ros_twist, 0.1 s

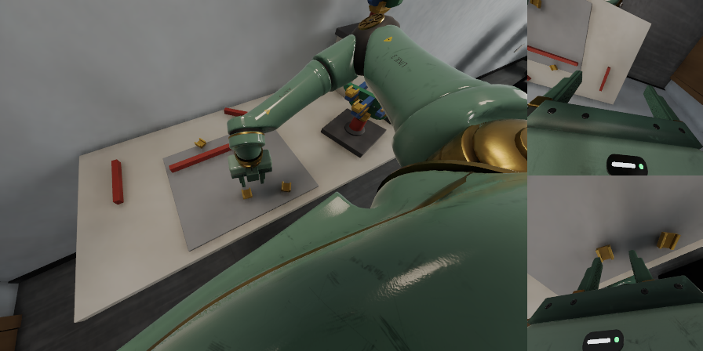R 363 -165 89, 0 -1 -100, -39 -92 1, 48. L 471 250 440, 0 0 -100, 0 100 0, 110. Base. Head -34 59. Camera 117 -38 574, 43 -29 -85, -57 -83 0

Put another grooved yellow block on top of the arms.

right_twist: {linear: {x: 0.000, y: 0.077, z: -0.040}, angular: {x: -0.07, y: 0.05, z: 0.15}}
right_gripper: {position: 0.048}
left_twist: {linear: {x: 0.000, y: 0.000, z: 0.000}, angular: {x: 0.00, y: 0.00, z: 0.00}}
left_gripper: {position: 0.110}
cmd_vel: {linear: {x: 0.000, y: 0.000}, angular: {z: 0.00}}
head: {pan: 0.00, tilt: 0.00}
